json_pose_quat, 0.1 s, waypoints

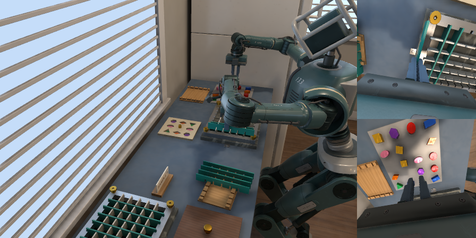R 432 -369 140, 0 0 -100, -100 0 0, 14. L 382 110 96, -1 1 -100, -1 -100 -1, 3. Base. Camera 212 1241 799, 28 -81 -51, -95 -32 -1
{"right": {"position": [0.432, -0.369, 0.140], "rotation": [0.001, 0.706, -0.708, -0.002], "gripper": 0.014}, "left": {"position": [0.382, 0.110, 0.096], "rotation": [0.003, -1.000, 0.005, 0.005], "gripper": 0.003}, "base": [0.000, 0.000, 0.000]}

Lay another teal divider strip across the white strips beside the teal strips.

{"right": {"position": [0.432, -0.368, 0.140], "rotation": [0.001, 0.710, -0.704, -0.001]}, "left": {"position": [0.389, 0.023, 0.095], "rotation": [-0.001, -1.000, -0.008, 0.005], "gripper": 0.000}, "base": [-0.001, 0.000, 0.000]}
